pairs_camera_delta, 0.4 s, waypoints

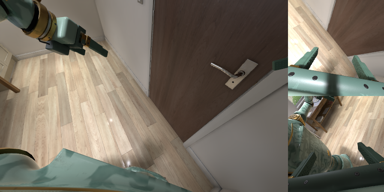R 273 -38 176, -82 22 53, 36 -51 78, 110. L -173 -147 346, 35 5 94, 92 19 -35, 91. Camera 1324, 0 -61 -79

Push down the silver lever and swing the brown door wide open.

R: position x=+10 y=+20 z=-20 rotation rx=-0.8 ry=+2.2 rz=-0.2 | L: position x=+99 y=-1 z=+17 rotation rx=-6.8 ry=+6.6 rz=-8.7 grip=-9
